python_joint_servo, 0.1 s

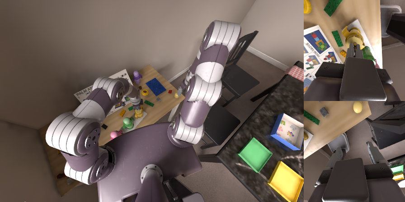R joints 36 38 3 123 0 15 -36, 333 -388 248, 0 0 -100, 0 -100 0, 80. L joints -35 28 62 66 1 24 -65, 366 -31 153, -1 0 -100, -99 17 0, 8. Torso joints 830. Base. Camera 1 -22 936, 44 -15 -89, -32 -95 0
right.servo_j([0.629, 0.670, 0.057, 2.144, 0.008, 0.265, -0.637])
right.gripper.move(0.080)
left.servo_j([-0.617, 0.490, 1.081, 1.145, 0.018, 0.427, -1.140])
left.gripper.move(0.008)
torso.move(0.830)
base.move(0.000, 0.000, 0.000)

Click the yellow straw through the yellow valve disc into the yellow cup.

right.servo_j([0.629, 0.666, 0.057, 2.147, 0.008, 0.267, -0.636])
left.servo_j([-0.618, 0.485, 1.082, 1.150, 0.015, 0.427, -1.136])
left.gripper.move(0.024)
